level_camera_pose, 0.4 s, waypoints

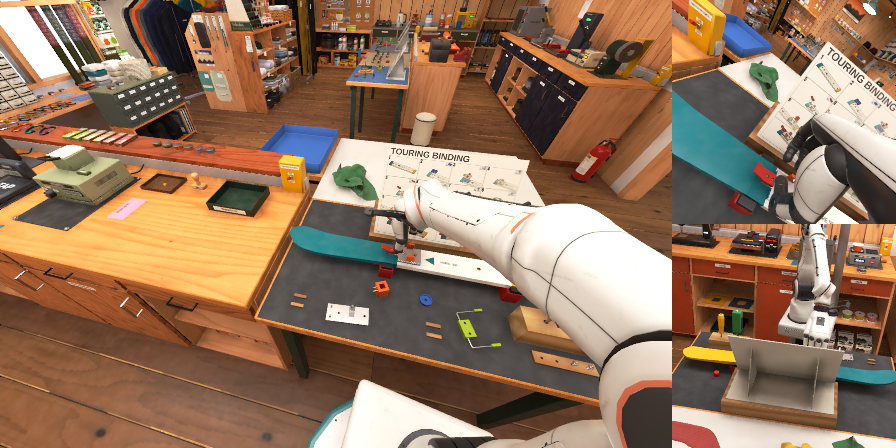R 191 567 501, 0 100 0, 22 0 97, 13, tips 24 42 156, 24 92 159, 9 62 105, -14 57 93, -30 56 85. Base. Camera 700, 0 70 71, 100 0 0
R548642375500600500522500597013t500500500i500500500m500500500r500500500l500500500 B500500500

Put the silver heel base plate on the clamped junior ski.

R548642375500600500522500597093t498444521i497551520l501500500
